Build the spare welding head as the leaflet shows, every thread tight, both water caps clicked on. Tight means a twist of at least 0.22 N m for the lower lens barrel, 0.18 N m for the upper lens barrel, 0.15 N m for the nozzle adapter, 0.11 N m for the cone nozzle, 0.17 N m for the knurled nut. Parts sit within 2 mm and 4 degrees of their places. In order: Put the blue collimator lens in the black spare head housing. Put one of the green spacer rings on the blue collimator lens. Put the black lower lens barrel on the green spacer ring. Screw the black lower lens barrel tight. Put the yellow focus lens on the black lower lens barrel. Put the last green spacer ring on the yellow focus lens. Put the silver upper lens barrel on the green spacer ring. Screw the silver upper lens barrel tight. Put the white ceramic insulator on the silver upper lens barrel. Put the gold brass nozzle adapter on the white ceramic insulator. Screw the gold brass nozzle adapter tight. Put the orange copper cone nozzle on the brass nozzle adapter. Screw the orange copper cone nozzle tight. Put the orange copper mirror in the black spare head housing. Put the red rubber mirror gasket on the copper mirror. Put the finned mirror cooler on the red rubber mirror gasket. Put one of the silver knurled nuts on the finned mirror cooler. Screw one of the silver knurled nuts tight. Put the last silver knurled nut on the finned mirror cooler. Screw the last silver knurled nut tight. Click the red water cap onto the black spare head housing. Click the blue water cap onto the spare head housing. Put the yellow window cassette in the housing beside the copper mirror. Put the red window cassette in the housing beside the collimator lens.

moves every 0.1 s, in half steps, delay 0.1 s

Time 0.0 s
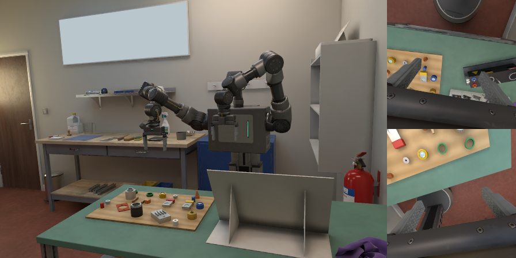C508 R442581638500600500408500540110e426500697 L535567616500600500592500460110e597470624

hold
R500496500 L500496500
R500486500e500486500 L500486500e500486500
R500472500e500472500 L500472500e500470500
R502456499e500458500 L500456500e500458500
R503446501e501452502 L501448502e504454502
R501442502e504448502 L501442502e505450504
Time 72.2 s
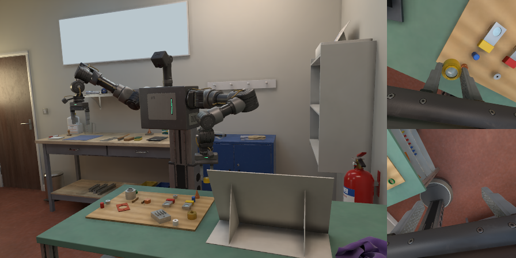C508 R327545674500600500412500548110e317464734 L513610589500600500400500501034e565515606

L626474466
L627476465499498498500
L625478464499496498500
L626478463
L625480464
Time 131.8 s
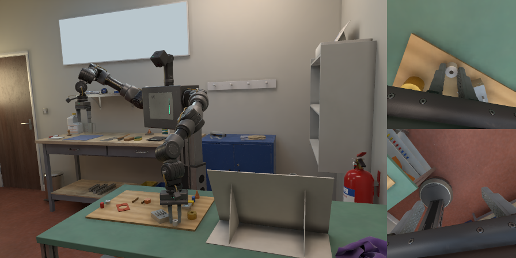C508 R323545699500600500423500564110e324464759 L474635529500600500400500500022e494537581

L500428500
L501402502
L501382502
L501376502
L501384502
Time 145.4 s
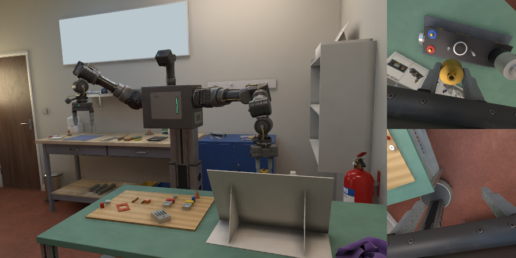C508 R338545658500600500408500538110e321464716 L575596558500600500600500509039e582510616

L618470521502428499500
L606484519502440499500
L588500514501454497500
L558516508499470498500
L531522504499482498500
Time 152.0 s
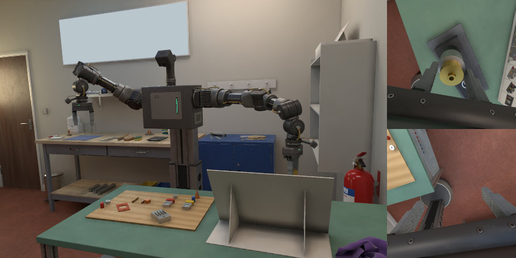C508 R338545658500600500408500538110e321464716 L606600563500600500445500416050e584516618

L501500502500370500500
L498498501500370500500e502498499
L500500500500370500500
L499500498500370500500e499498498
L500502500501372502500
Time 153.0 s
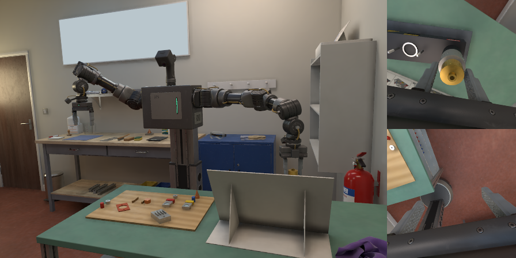C508 R338545658500600500408500538110e321464716 L606600563500600500600500503050e585516618

L500500500500370500500
L500500500500370500500
L501500502500376500460e500504500
L500500500500412500460
L500500500500452500460
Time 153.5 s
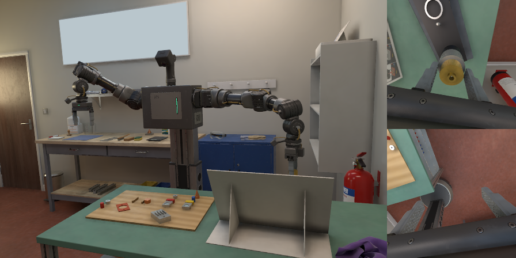C508 R338545658500600500408500538110e321464716 L606600563500600500544500590050e584517618

L500500500500480500460
L500500500500494500490
L500500500500500500490
L500500500500502500490
hold
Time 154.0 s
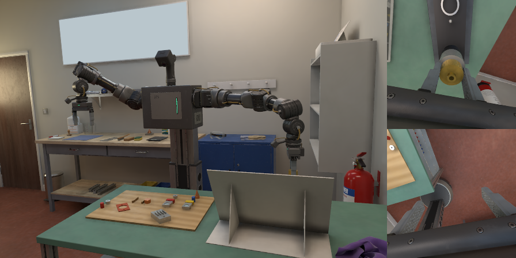C508 R338545658500600500408500538110e321464716 L606600563500600500522500597039e584517617

hold
hold
L500500500500548500500
L500500500500596500500
L500500500500626500500
L500500500500628500500
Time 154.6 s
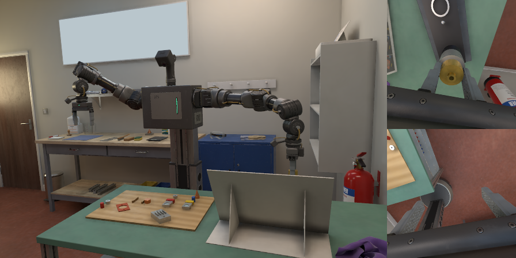C508 R338545658500600500408500538110e321464716 L606600563500600500550500587039e584517618

L500500500500628500500
L500500500500628500500e501482504
L500500500500628500500
L498500501500630500500
L500500500500630500500
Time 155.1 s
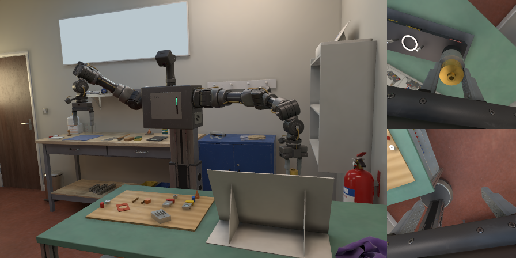C508 R338545658500600500408500538110e321464716 L606600563500600500600500498039e585514618

L500500500500628500500
L500500500500626500500
L500500500500628500500
L500500500500628500500e497502499
L500500500500628500500
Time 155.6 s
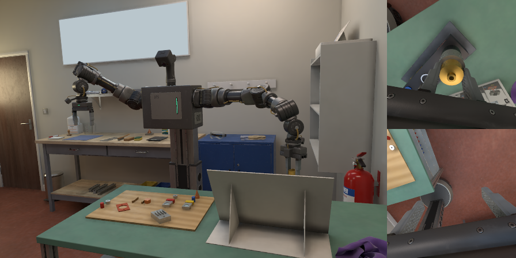C508 R338545658500600500408500538110e321464716 L606600563500600500544500410039e585512618

L500500500500626500500e502504499
L500500500500628500500
L500500500500628500500e502502499
L500500500500630500500
L500500500500628500500e502502499
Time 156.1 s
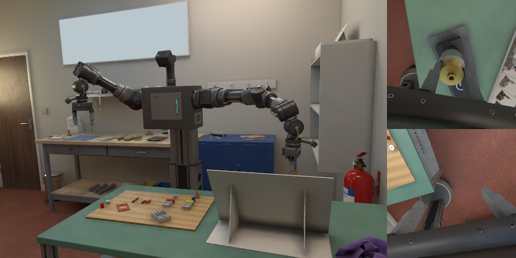C508 R338545658500600500408500538110e322465716 L606600563500600500442500419039e585512618

L500500500500628500500
L500500500500628500500e502504499
L500500500500628500500
L500500500500628500500e503504498
L500500500500630500500
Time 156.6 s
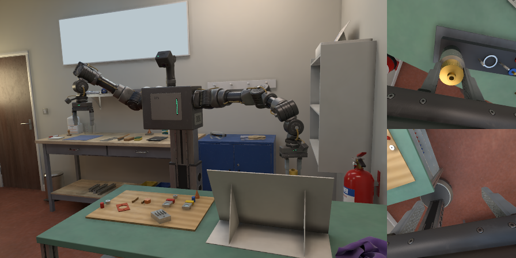C508 R338545658500600500408500538110e322465716 L606600563500600500401500512039e585512618

L500500500498630501500
L500500500500620500500e503498501
L500500500500584500500
L500500500500544500511
L500500500500516500500
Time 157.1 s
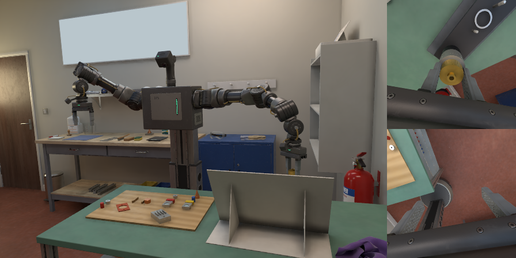C508 R338545658500600500408500538110e322465716 L606600563500600500456500590039e585512618

hold
hold
L498500501500492500500
L498500501500452500500
L500500500500406500500
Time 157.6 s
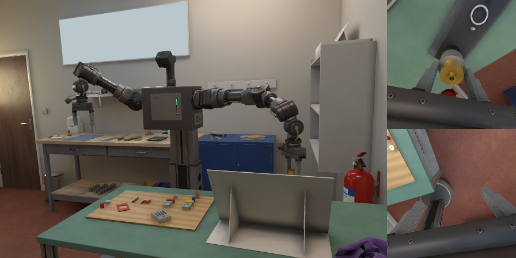C508 R338545658500600500408500538110e322465716 L606600563500600500461500592050e585512618

L503500501500378500500
L500500500500372500500
L500500500500370500500
L500498500500370500500
L498498501500370500500
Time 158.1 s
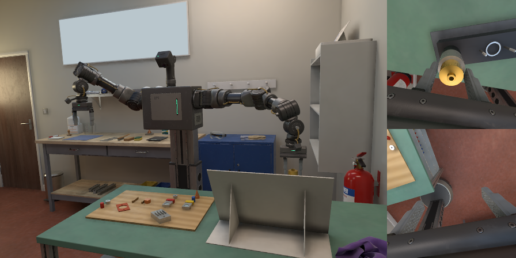C508 R338545658500600500408500538110e322465716 L606600563500600500403500523050e585515618

L500500500500372500500
L500500500500370500500e499500498
L500500500500370500500
L498500501500370500500e503494501
L499502503500370500500
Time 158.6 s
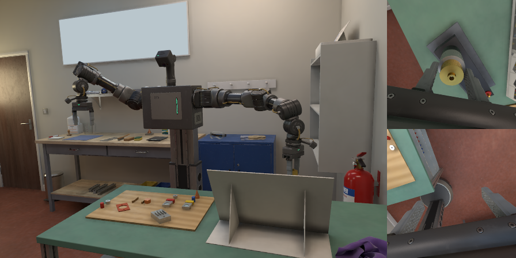C508 R338545658500600500408500538110e321464716 L606600563500600500435500424050e584516618

L500498500500370500500e501496502
L500500500500372500500
L499498498500372500500e501498497
L500498500500368500500
L500500500500370500500e499498498
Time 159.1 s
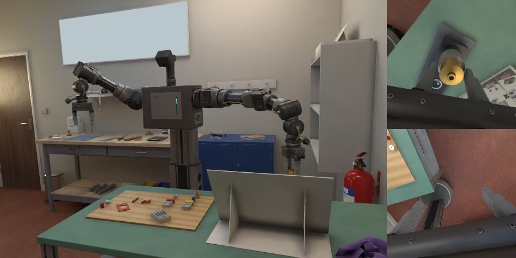C508 R338545658500600500408500538110e321464716 L606600563500600500537500407050e585516618

L499500503501370502500
L498500501501372502500e496496498
L500500500500370500500
L500500500500372500500e501498502
L500498500500368500500
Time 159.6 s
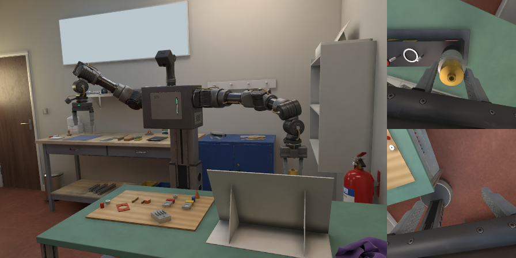C508 R338545658500600500408500538110e321464716 L606600563500600500599500490050e584516618

L500500500500368500500e499498498
L500500500500372500500
L498500501500372500500
L501500502500378500460
L501500502500410500460
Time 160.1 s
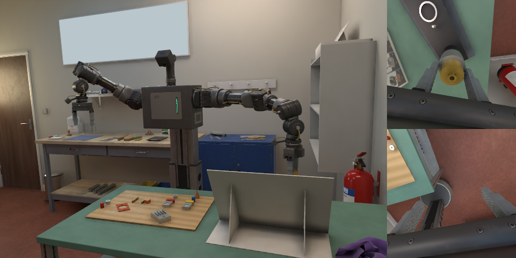C508 R338545658500600500408500538110e321464716 L606600563500600500554500584050e584517618

L500498500500450500460
L500500500500482500462
hold
hold
hold
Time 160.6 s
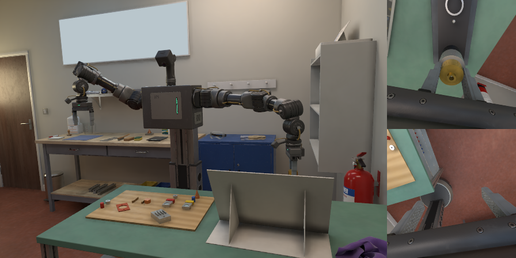C508 R338545658500600500408500538110e321464716 L606600563500600500514500599038e584518617

hold
hold
L500500500500548500500
L500500500500596500500
L500500500500628500500
L498500501500628500500e506482506
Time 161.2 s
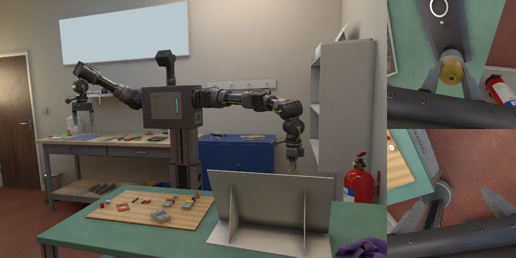C508 R338545658500600500408500538110e321464716 L606600563500600500552500586038e584518617

L498500501500630500500
L500500500500630500500
L500500500500630500500
L500500500500630500500
L498500501500630500500
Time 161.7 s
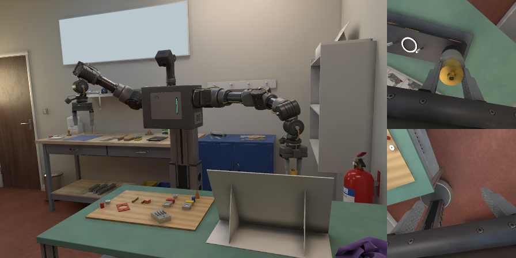C508 R338545658500600500408500538110e321464716 L606600563500600500600500493038e585515618

L500500500500630500500
L500500500500630500500
L500500500500630500500
L500500500500630500500
L500500500500630500500e502498499
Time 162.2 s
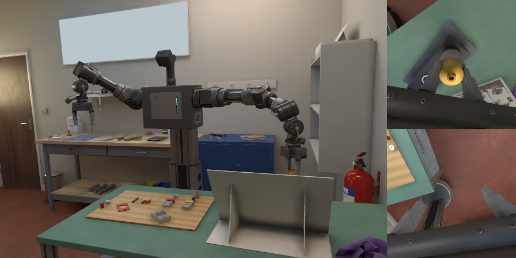C508 R338545658500600500408500538110e321464716 L606600563500600500540500408038e585513618

L500500500500628500500
L500500500500628500500e502504499
L500500500500630500500
L500500500500630500500
L500500500500628500500e502502499
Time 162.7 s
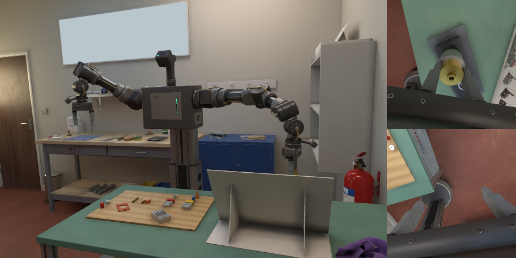C508 R338545658500600500408500538110e321465716 L606600563500600500437500423038e585512618

L500500500500628500500
L500500500500628500500e502504499
L500500500500632500500
L500500500500632500500e502502499
L500500500500630500500
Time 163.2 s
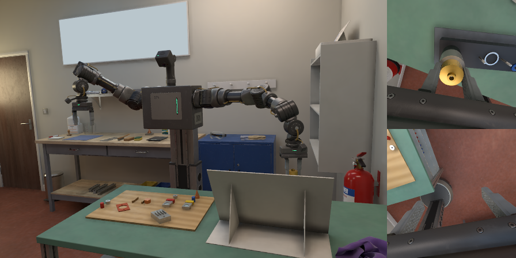C508 R338545658500600500408500538110e322464716 L606600563500600500402500520038e585512618

L500500500500630500500e502504499
L500500500500622500500
L500500500500586500500
L500500500500546500512
L500500500500516500500
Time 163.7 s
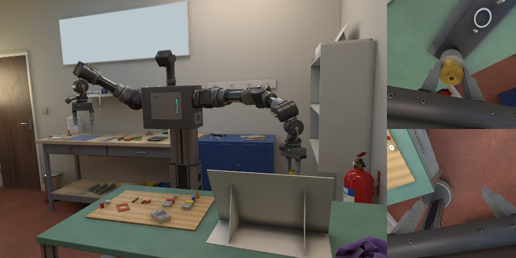C508 R338545658500600500408500538110e321464716 L606600563500600500457500590038e585512618

hold
hold
L498498501500492500500
L498498501500456500500
L500500500500414500500
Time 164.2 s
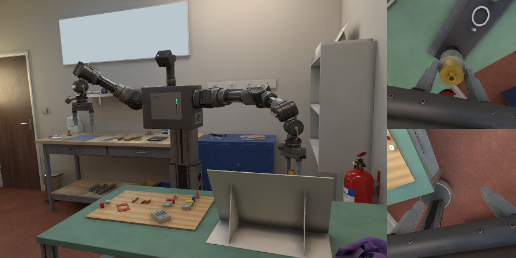C508 R338545658500600500408500538110e321464716 L606600563500600500457500590050e585512618

L501500502500388500500
L500500500500382500500
L500500500500382500500
L500500500500380500500
L500500500500382500500
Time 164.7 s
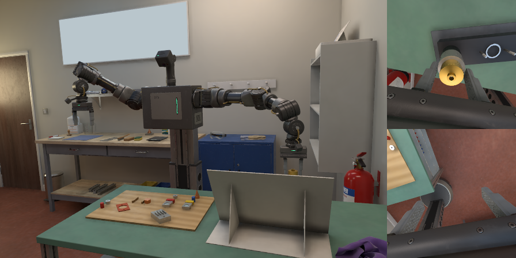C508 R338545658500600500408500538110e321464716 L606600563500600500402500519050e585514618

L500500500500382500500
L498500501500382500500
L500500500500382500500e499500503
L500500500500384500500
L500498500500382500500
